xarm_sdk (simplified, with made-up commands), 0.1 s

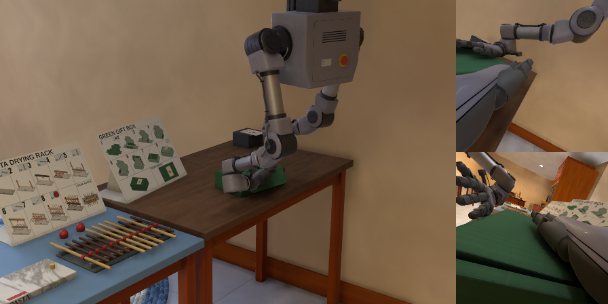R 356 -21 829, -28 48 -83, 16 87 46, 29, tips 55 104 74, 30 143 97, 5 153 102, -20 146 95, -44 123 85. L 143 25 872, -55 -74 -39, -72 65 -24, 29, tips 55 -104 74, 30 -143 97, 5 -151 105, -20 -145 97, -43 -115 92. Base. Camera -1565 1704 1707, 74 -61 -28, -64 -77 0
right.set_servo_cartesian([355.6, -21.3, 828.7, 151.0, -18.8, 179.9])
right.set_gripper_position(258)
right.move_thumb(55.4, 103.7, 74.4)
right.move_index(30.3, 142.7, 96.7)
right.move_middle(5.0, 153.0, 102.2)
right.move_ring(-20.3, 146.3, 95.3)
right.move_little(-44.5, 122.8, 84.7)
left.set_servo_cartesian([142.6, 25.4, 871.9, -148.5, -63.1, -160.8])
left.set_gripper_position(253)
left.move_thumb(55.4, -103.7, 74.4)
left.move_index(30.3, -143.1, 96.5)
left.move_middle(5.0, -151.2, 105.0)
left.move_ring(-20.1, -144.5, 97.3)
left.move_little(-42.7, -115.3, 92.1)
base.move(0.0, 0.0, 0.0)

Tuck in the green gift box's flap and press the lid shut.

right.set_servo_cartesian([347.6, -24.0, 818.3, 153.0, -22.0, 179.4])
right.move_index(29.8, 142.3, 97.4)
right.move_middle(5.0, 153.2, 101.7)
right.move_ring(-18.3, 127.8, 112.3)
right.move_little(-43.4, 119.7, 87.8)
left.set_servo_cartesian([149.5, 25.5, 868.7, -152.0, -62.8, -157.7])
left.set_gripper_position(257)
left.move_thumb(55.4, -103.9, 74.7)
left.move_index(30.6, -143.1, 96.5)
left.move_middle(5.0, -153.8, 101.2)
left.move_little(-44.7, -123.3, 84.0)
